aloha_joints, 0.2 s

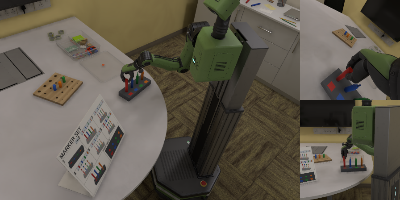R joints -6 22 126 -87 37, 428 -282 131, 2 -1 -100, 88 -47 2, 10, tips 15 35 124, 24 61 125, 7 57 125, -11 43 56. Torso joints 741. Base. Camera 636 999 1247, -20 -68 -70, -98 20 8
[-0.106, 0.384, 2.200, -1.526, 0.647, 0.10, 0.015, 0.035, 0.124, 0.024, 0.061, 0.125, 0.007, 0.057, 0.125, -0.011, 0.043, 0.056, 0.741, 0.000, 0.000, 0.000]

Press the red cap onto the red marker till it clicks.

[-0.120, 0.379, 2.184, -1.494, 0.636, 0.00, 0.018, 0.058, 0.114, 0.021, 0.047, 0.120, 0.006, 0.046, 0.119, -0.011, 0.044, 0.056, 0.741, 0.000, 0.000, 0.000]
